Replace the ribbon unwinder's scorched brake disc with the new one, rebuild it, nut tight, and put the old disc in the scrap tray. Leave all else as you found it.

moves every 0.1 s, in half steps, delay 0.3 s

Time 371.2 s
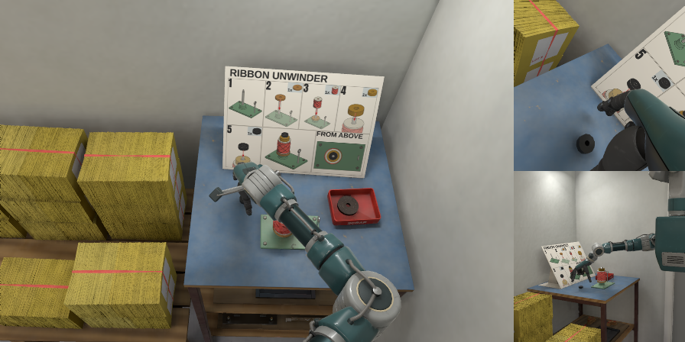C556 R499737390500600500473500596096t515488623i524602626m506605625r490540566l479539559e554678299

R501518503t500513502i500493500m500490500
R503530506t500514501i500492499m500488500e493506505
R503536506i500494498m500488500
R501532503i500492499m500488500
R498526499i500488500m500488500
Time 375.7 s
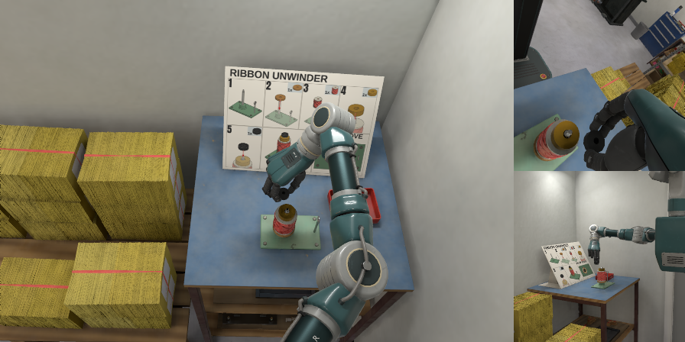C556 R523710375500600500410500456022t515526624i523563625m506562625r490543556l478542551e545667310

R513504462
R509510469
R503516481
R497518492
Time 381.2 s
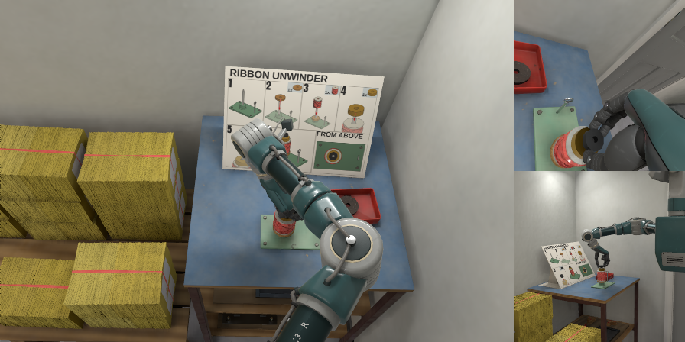C556 R526716368500600500578500437025t516525625i524565626m506564626r490543556l478542551e542652312

R498498499501384498500t499498499i500505499r500499504l501497506e560484441
R498498499501384498500t499501500m500502500l500499503
R498498499499386497500t500501500i500498500r500498503l500500502
R499498497499386497500r500498504l500500502e564506416
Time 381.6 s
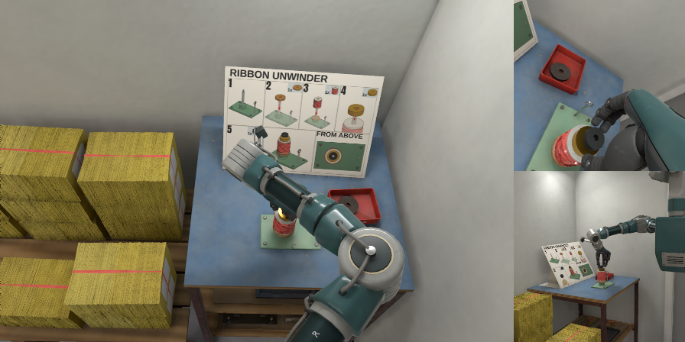C556 R526716368500600500600500496040t516518625i524575626m506573626r490542559l478542553e550649305

R499498497500384500500
R499498497500384500500r500500502
R501498498502394501500l501500501e541518425
R500498500502406501500r500501501
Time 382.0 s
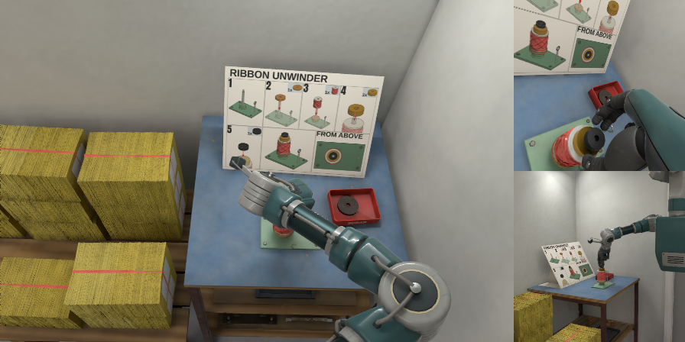C556 R526716368501600499571500570040t515519624i524574625m506575626r490540563l478540557e563648290

R498498499500414500500r500501501l500499501
R500500500500420500500l500499501
R500498500499424502500
R500498500499426502500
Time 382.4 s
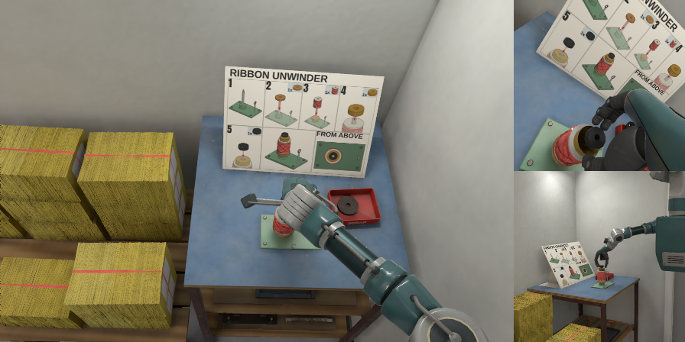C556 R526716367501600500503500600040t515519624i524574625m506575626r490540565l479540559e571651275

R498498499500424500500
R498498499502420501500e492530525
R498498499502416501500
R496500498500404500500
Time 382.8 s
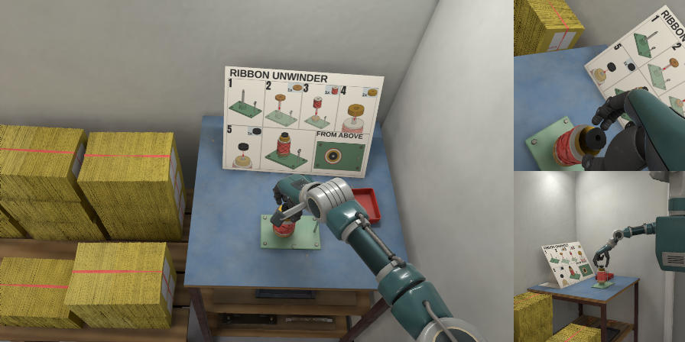C556 R526716367501600499451501587040t515519624i524574625m506575626r490540566l479539560e572652274

R496498498501392498500
R495498497500384500500
R496498498498384499500
R496500498499384497500e420500598
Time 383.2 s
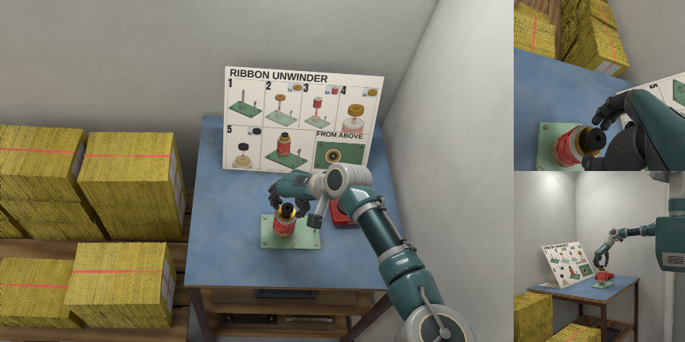C556 R527716368501600500410501544040t515519624i524574625m506575626r490540566l479539560e569657282

R497500496500384496500
R497496496500382496500e413492581
R497498496499382497500
R499498497500384496500
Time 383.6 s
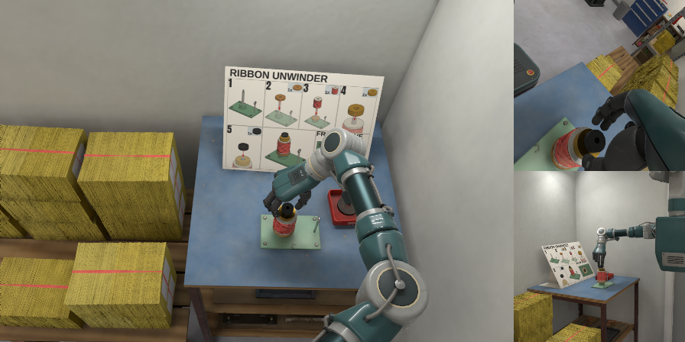C556 R526716368499600500406500465040t515519624i524574625m506575626r490540566l479539560e556660300

R499498497500390496500
R500498496498424495500e461460523
hold
R501498498
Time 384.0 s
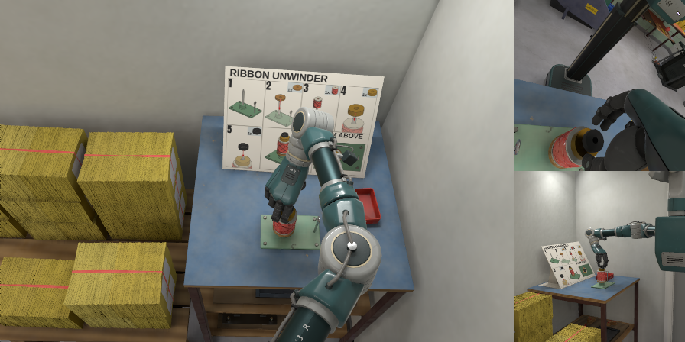C556 R526716368498600501462500407040t515519624i524574625m506575626r490540566l479539560e542658313

R501498498501500498500
hold
hold
hold
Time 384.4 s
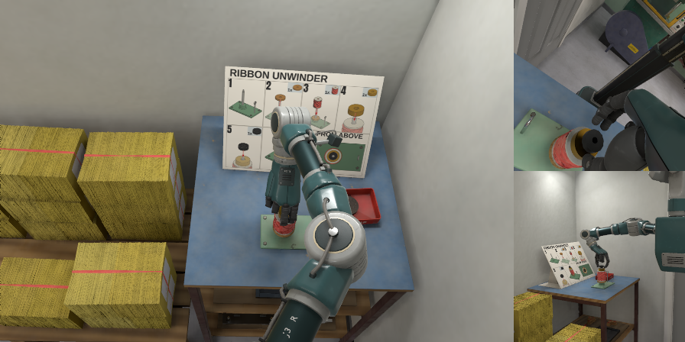C556 R526716368500600500495500400040t515519624i524574625m506575626r490540566l479539560e537653315

hold
R500498500t500505500i500495500m500494499
R502498501t500511500i500490500m500488499
R500498500t500512500i500488500m500487500
Rt500503499i500499500m500499500l500500499
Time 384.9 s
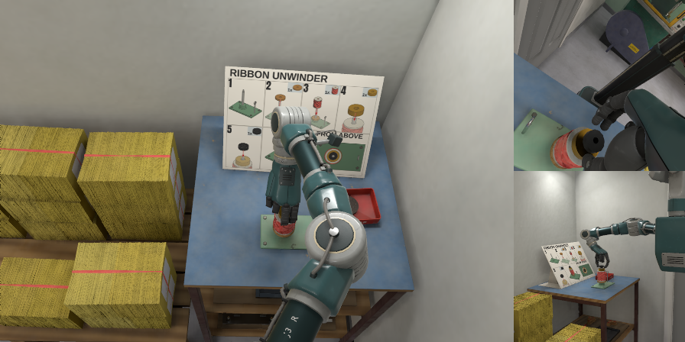C556 R526716368500600500495500400040t515519624i524574625m506575626r490540566l479539560e538653315

R497498496500504500500t501506497i499500499m500500498r500500498l500501498
R499500497500516500500t501512496i499498498m499497497r500500497l501500497
R499498497500554500500t501513497i499496499r500500497l501501497
R497498496502590501500i499495499m500495499r500500497e530512482
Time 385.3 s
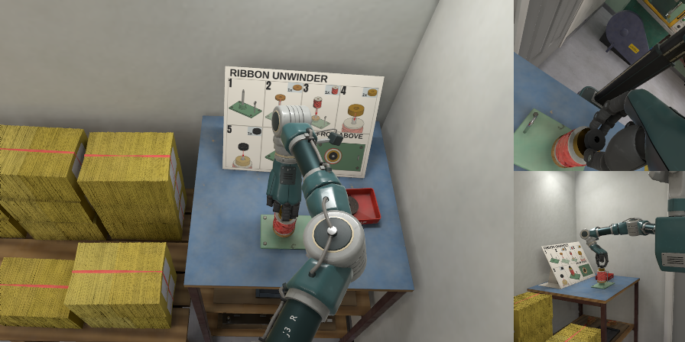C556 R527716368500600500495500400024t515526625i524565626m507566626r490540566l478539560e537653316

R498498495502610501500t501507499i500497500m500497500r500500497l501500498
R498498495502614501500t501508498i500496499m500496499r500500497l500500498
R499498497501616503500t501510497m500495498r500500497l500500498e576504436
R499498497501616503500t502512497i499495499r500501497l500500498
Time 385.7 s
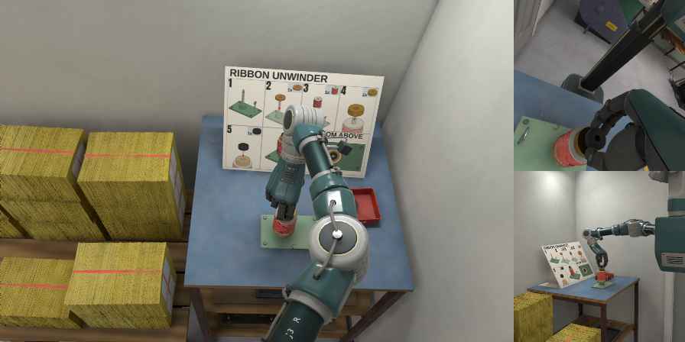C556 R527716368501600500461500408022t515528624i523566625m506566624r490540562l479540556e540655314

R498498499501616503500l500501498e577494416
R498496499502616501500t502512497i499494498m500493498r500501498l500501498
R498498499502616501500
R498498499504612502500e551488414
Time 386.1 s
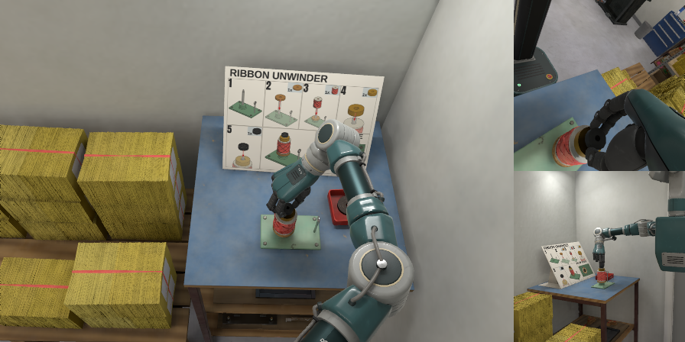C556 R527716368501600500406501465022t514528624i524566625m506566625r490540559l479540553e555655301

R498496499504600502500r499501499l500501499
R498498499502588501500t501511497i499494499m499494498e523474447
R500498500502582501500t501509498i499495499m499495498r500501499
R500498500502576501500r500501499
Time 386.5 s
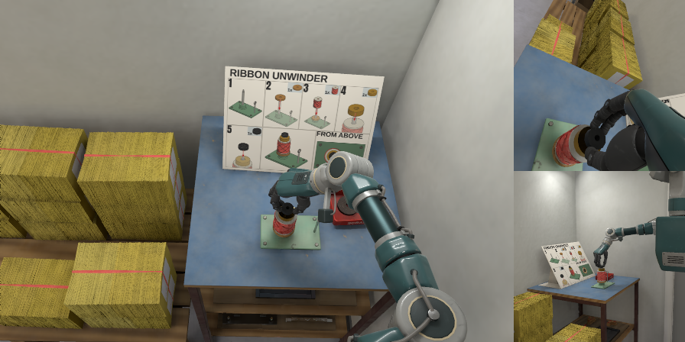C556 R527716368501600499410501543022t515529624i524566625m507566625r490541557l478541552e568653283

R498498499502572501500t500510498i499494499e507496481
R498498499500570500500t500513497m500495499e505512491
R498498499500576500500e500522504
R500498500500582500500t500514496i498493498m500494498
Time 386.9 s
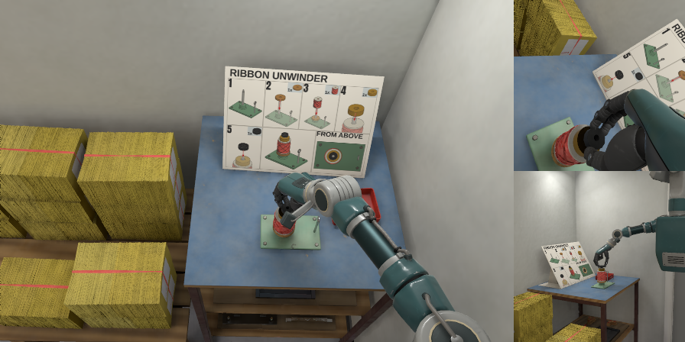C556 R527716368500600500449500586022t516528624i524566625m506565624r490542556l478542551e571649275

R500498500503588499500
R500498500501598498500
R500498500500610500500
R500498500500616500500
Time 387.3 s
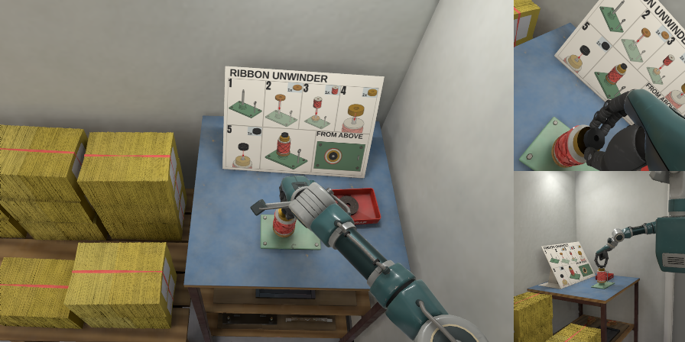C556 R526716368500600499499501600022t516528624i524565625m506565625r490543556l478542551e571651275

R500498500500616500500
R501498498498616499500e435494586
R501498498498618499500i500496499
R499498497498618499500e431502572
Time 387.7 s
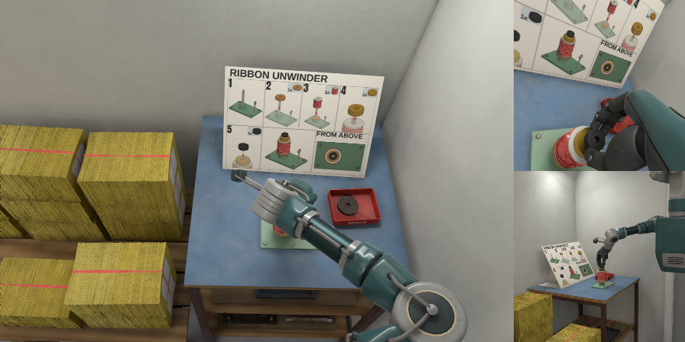C556 R526716368499600500566500575022t515527624i523564625m506564625r490543556l478542551e565650288

R500500496497616501500e432492562
R498500495497616501500t504516496e429476555
R498498495497606501500e433472547
R497498496497566501500
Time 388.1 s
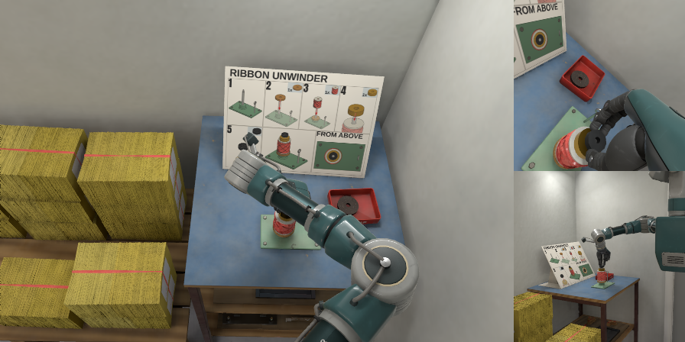C556 R527716368500600501600500503022t513527624i524563625m506565625r490543556l478542551e552650304

R497498496497526501500
hold
Rt505514496i499495498
Rt503510498i499497499m500496499
